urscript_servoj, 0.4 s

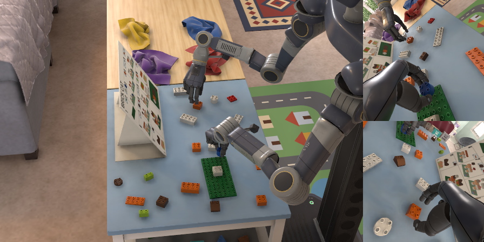R joints 55 29 -26 72 50 -97 -86, 448 -343 812, 0 -1 -100, 48 88 -1, 43, tips 15 17 124, 23 76 125, 6 76 125, -10 40 66, -21 39 60. L joints 31 53 -96 88 70 -51 -30, 404 -22 815, 0 0 -100, -10 100 0, 24, tips 15 -27 124, 23 -66 125, 6 -65 125, -10 -43 56, -22 -42 51. Torso joints 602. Base. Camera 671 1282 2138, -7 -74 -66, -99 10 -1
servoj([0.9512, 0.5051, -0.4499, 1.2523, 0.8743, -1.6991, -1.5034]) # right
rq_move(140) # right
set_thumb([0.015, 0.017, 0.124]) # right
set_index([0.023, 0.076, 0.125]) # right
set_middle([0.006, 0.076, 0.125]) # right
set_ring([-0.010, 0.040, 0.066]) # right
set_little([-0.021, 0.039, 0.060]) # right
servoj([0.5347, 0.9235, -1.6835, 1.5351, 1.2213, -0.8816, -0.5224]) # left
rq_move(192) # left
set_thumb([0.015, -0.027, 0.124]) # left
set_index([0.023, -0.066, 0.125]) # left
set_middle([0.006, -0.065, 0.125]) # left
set_ring([-0.010, -0.043, 0.056]) # left
set_little([-0.022, -0.042, 0.051]) # left
set_torso([0.602])
set_base([0.000, 0.000, 0.0000])

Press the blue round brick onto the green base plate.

servoj([0.9518, 0.5031, -0.4496, 1.2559, 0.8729, -1.6983, -1.5012]) # right
rq_move(138) # right
set_thumb([0.015, 0.016, 0.124]) # right
set_middle([0.006, 0.077, 0.125]) # right
servoj([0.5261, 0.9015, -1.6993, 1.4949, 1.2630, -0.8779, -0.6280]) # left
rq_move(232) # left
set_thumb([0.018, -0.054, 0.114]) # left
set_index([0.022, -0.051, 0.120]) # left
set_middle([0.006, -0.054, 0.120]) # left
set_little([-0.021, -0.042, 0.051]) # left
